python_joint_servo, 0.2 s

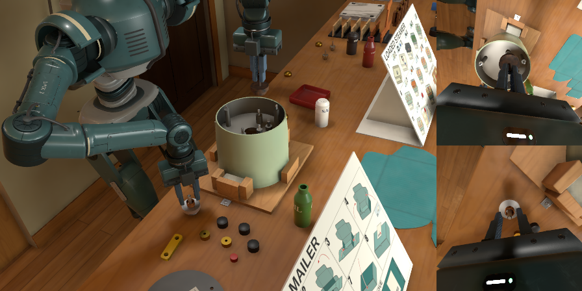R joints 78 61 -101 118 -106 73 -81, 374 -255 39, 0 0 -100, 64 77 0, 30. L joints 109 17 -99 91 -72 87 -12, 447 20 258, 0 1 -100, 99 11 0, 7. Torso joints 393. Base. Camera 882 -836 761, -45 66 -60, 86 50 -10
right.servo_j([1.358, 1.070, -1.767, 2.058, -1.852, 1.281, -1.406])
right.gripper.move(0.030)
left.servo_j([1.910, 0.290, -1.720, 1.580, -1.248, 1.526, -0.205])
left.gripper.move(0.007)
torso.move(0.393)
base.move(0.000, 0.000, 0.000)

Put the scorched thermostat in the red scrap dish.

right.servo_j([1.356, 1.069, -1.768, 2.056, -1.854, 1.279, -1.407])
left.servo_j([1.914, 0.488, -1.761, 1.705, -1.276, 1.514, -0.169])
left.gripper.move(0.000)
